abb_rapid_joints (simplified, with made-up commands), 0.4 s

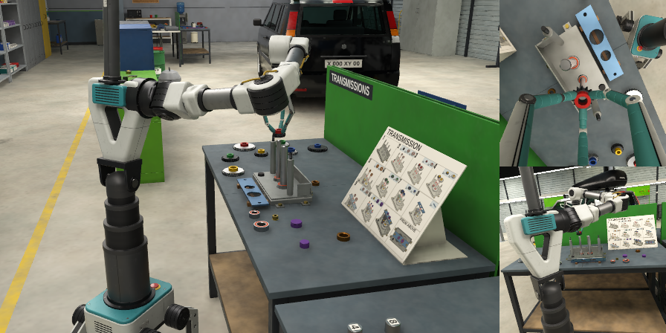R joints 62 103 -37 111 -76 105 123, 330 -475 218, 0 0 -100, 34 94 0, 23, tips 0 -18 198, 15 9 199, -15 10 199. Torso joints 282. Base. Camera -1268 -1204 665, 84 44 -32, 47 -88 0
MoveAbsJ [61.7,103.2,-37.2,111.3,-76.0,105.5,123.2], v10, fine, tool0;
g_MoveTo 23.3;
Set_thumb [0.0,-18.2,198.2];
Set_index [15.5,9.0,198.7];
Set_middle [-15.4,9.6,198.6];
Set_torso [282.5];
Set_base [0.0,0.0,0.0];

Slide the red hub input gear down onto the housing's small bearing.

MoveAbsJ [61.4,104.4,-39.9,112.3,-76.2,102.4,122.8], v30, fine, tool0;
g_MoveTo 8.6;
Set_thumb [0.0,1.3,191.5];
Set_index [-10.5,-7.0,186.7];
Set_middle [10.2,-5.5,186.9];
Set_base [0.1,0.0,0.0];
